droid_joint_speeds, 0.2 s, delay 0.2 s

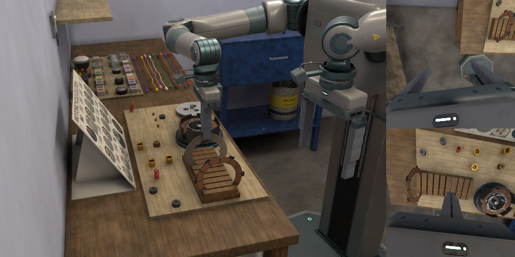R joints 82 20 -82 107 -96 97 96, 539 -24 951, 0 0 -100, -17 -98 0, 2. L joints -26 121 27 124 112 -73 45, 456 392 1080, 0 0 -100, 0 -100 0, 128. Torso joints 714. Base. Camera 1021 976 1552, -36 -81 -46, -91 41 -2

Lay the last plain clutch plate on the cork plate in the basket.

[0.02, 0.39, 0.36, 0.16, 0.28, -0.17, -0.39, 1.00, -0.01, 0.01, 0.01, 0.00, 0.00, 0.00, 0.01, 0.00, 0.000, 0.000, 0.000, 0.00]
